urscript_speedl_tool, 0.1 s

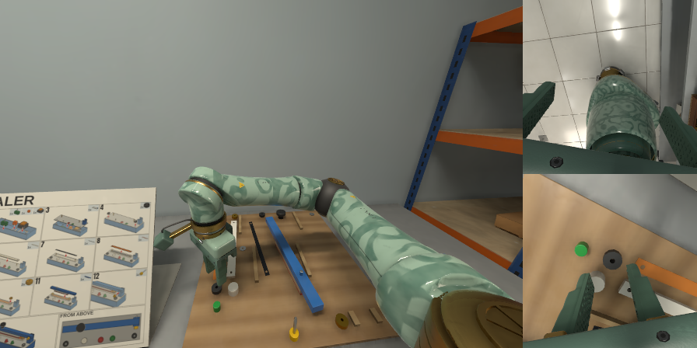R -104 352 297, 0 100 0, -72 0 70, 36. L -368 362 -223, 6 100 -5, 25 3 97, 110. Base. Head -46 20. Camera 424, 0 35 94, 100 0 0

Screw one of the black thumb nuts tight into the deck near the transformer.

speedl(in_tool([0.001, 0.003, 0.010, 0.00, 0.00, 0.00]), a=5) # right
rq_move(172) # right
speedl(in_tool([0.000, 0.000, 0.000, 0.00, 0.00, 0.00]), a=5) # left
rq_move(0) # left
set_base([0.000, 0.000, 0.00])
set_head([0.00, 0.00])
